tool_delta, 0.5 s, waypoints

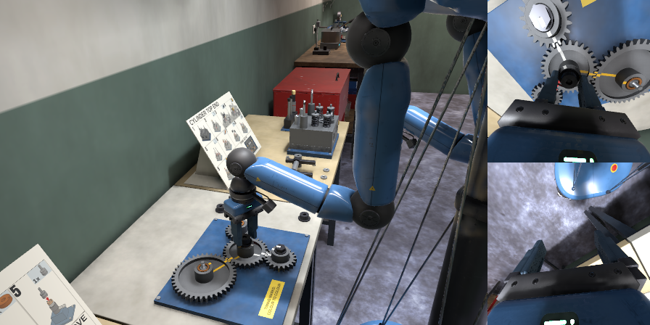R 461 589 1124, 0 100 0, -76 0 -65, 94. L -19 616 819, 0 100 0, -80 0 -60, 40. Base. Camera 697, -2 43 90, 100 4 0

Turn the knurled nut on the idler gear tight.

L500500501500500365500 B500500500
